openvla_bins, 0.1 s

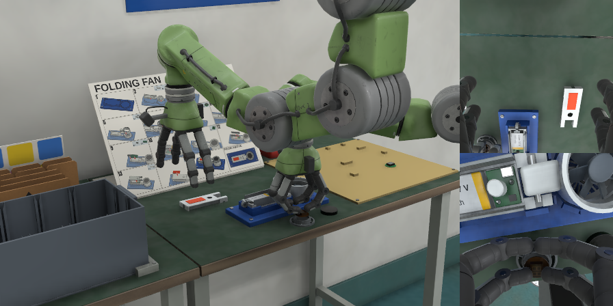R 148 125 1306, 2 95 31, 91 -15 38, 0, tips 18 -10 128, 18 6 127, -18 12 131, -18 -12 131. L -95 34 1254, 3 95 31, -54 -25 80, 126, tips 19 74 146, 18 -74 147, -18 -74 147, -18 74 147. Base. Camera 1327, -3 -95 -31

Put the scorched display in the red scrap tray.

128 127 128 128 128 128 2 128 128 128 128 128 128 128 128 128 128 128 128 128 128 128 128 128 128 255 128 128 128 128 128 128 128 128 128 128 128 128 128 128 128
